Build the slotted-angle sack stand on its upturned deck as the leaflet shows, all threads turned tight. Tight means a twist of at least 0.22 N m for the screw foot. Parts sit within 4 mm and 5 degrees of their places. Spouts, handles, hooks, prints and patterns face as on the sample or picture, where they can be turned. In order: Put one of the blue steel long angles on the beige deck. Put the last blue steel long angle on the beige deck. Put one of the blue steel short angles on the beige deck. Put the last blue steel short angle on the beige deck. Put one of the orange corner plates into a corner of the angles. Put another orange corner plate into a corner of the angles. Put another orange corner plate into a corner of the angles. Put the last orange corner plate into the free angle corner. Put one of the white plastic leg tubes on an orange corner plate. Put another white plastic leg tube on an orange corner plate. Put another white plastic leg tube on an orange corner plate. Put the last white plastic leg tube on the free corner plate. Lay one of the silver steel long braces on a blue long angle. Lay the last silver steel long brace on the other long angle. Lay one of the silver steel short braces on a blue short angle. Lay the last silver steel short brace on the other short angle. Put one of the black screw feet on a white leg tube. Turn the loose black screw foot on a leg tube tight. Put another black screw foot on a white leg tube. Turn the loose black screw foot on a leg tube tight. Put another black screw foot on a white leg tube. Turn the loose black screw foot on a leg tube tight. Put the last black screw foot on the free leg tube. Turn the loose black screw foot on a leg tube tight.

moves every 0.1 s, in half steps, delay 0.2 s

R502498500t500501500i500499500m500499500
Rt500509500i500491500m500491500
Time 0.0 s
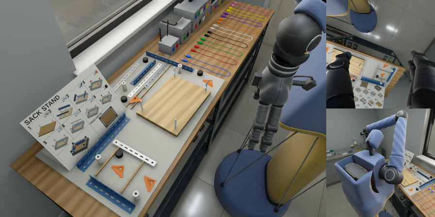C550 R563633351500600501476501403152t500408677i515590678m485590678e560521459

R502496500t500512500i500488500m500488500
Rt500511499i500489499m500489499
Rt500508499i500490499m500490499
Rt500506500i500489500m500489500
Rt500506500i500488500m500488500
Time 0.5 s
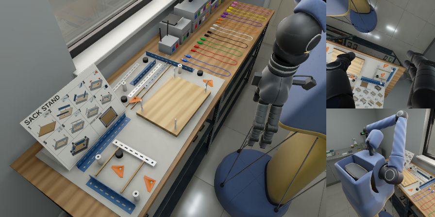C550 R563633351500600501475501403135t500420677i515578678m485578678e560520459

Rt500506500i500488500m500488500
Rt500507500i500488500m500488500
Rt500508500i500488500m500488500
Rt500509500i500488500m500488500
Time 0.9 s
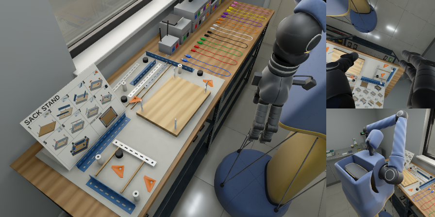C550 R563633351500600501475501403113t500428677i515564678m485564678e560520459

Rt500509500i500488500m500488500
Rt500509500i500488500m500488500
Rt500510500i500488500m500488500
Rt500510500i500488500m500488500
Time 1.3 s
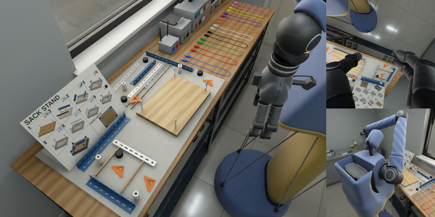C550 R563633351500600501475501403088t500439677i515549678m485549678e560520459

Rt500511500i500488500m500488500
Rt500512500i500488500m500488500
Rt500512500i500488500m500488500
Rt500512500i500495500m500495500
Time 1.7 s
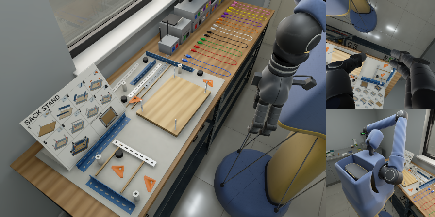C550 R563633351500600501475501403065t500449677i515537678m485537678e560520459

Rt500512500i500495500m500495500
Rt500513500i500496500m500496500
Rt500502500i500499500m500499500
Rt500508497i500491498m500491498
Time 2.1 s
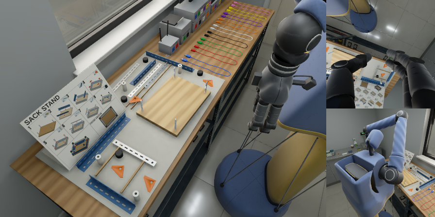C550 R563633351500600501475501403037t500466677i515525678m485525678e560520459

Rt500505500i500499500m500499500
Rt500507499i500496499m500496499
Rt500513496i500491497m500491497
Rt500501500i500499500m500499500
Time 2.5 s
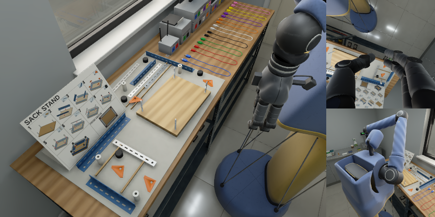C550 R563633351500600501475501403021t500475675i515519677m485519677e560520459

Rt500497502i500505502m500505502
Ri500507502m500507502
hold
hold
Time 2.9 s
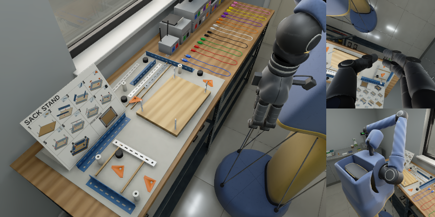C550 R563633351500600501475501403015t500480675i515517677m485517677e560520459

hold
hold
R504498498
R506496498
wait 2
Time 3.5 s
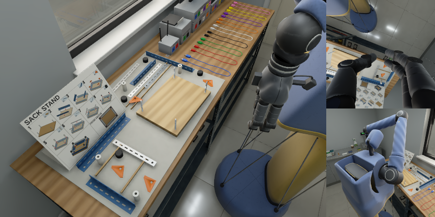C550 R563633351500600501475501403021t500478677i515521678m485521678e560520459

hold
R502500500
Re492496500
Re488490497
Re484486495
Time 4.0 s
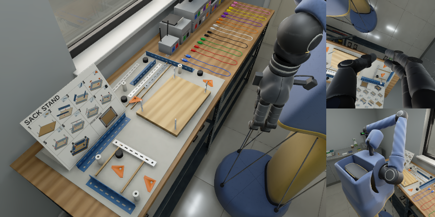C550 R563633351500600501475501403021t500478677i515521678m485521678e560520459

Re484488495
Re486488497
Re490490497
hold
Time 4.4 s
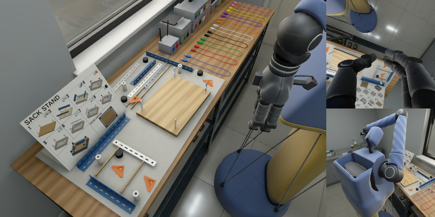C550 R563633351500600501475501403021t500478677i515521678m485521678e557517458

hold
hold
R502496500
hold
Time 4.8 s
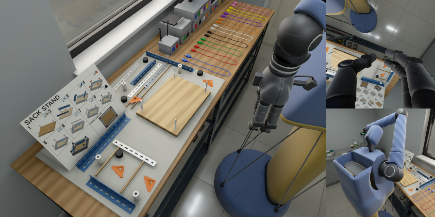C550 R563633350500600501476501403021t500478677i515521678m485521678e556516457

hold
Re486514501
Re468534502
Re460546502
Re460548500
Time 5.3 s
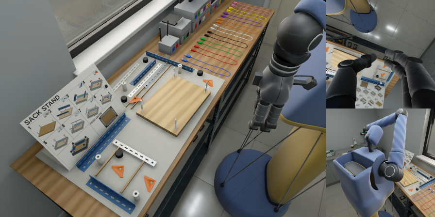C550 R563633351500600501475501403021t500478677i515521678m485521678e555517457

Re462548498
Re464550496
Re464552496
R504500500e464552494
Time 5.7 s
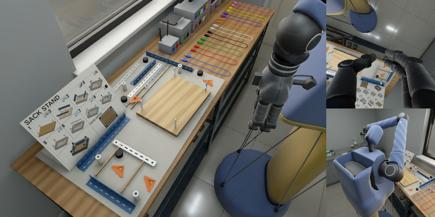C550 R563633351501600500476500403021t500478677i515521678m485521678e547527457

Re472544494
hold
hold
R504496500
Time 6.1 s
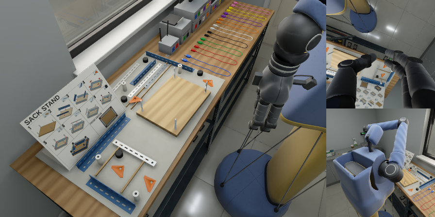C550 R563633350500600500476500403021t500478677i515521678m485521678e540538456

hold
hold
hold
B500503500
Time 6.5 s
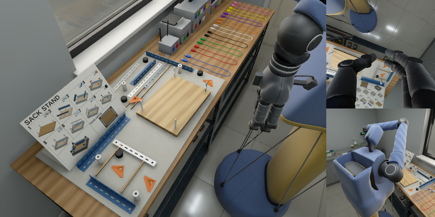C550 R563633350500600500476500403021t500478677i515521678m485521678e540538456

B500509499
B501517497
B502525495
B502533494
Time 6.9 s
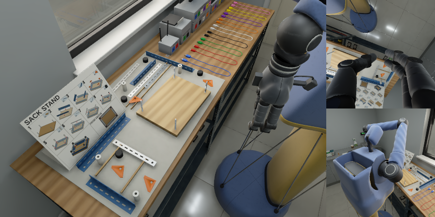C550 R563632349500600500475500403021t500478677i515521678m485521678e539538454

B502541494
B502547493
B503552492
B503556491
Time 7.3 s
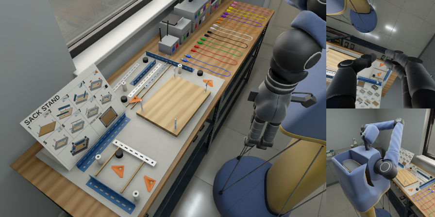C550 R556633335500600500474500404021t500478677i515521678m485521678e536538442

B503560491
B504563490
B504564490
B503563490
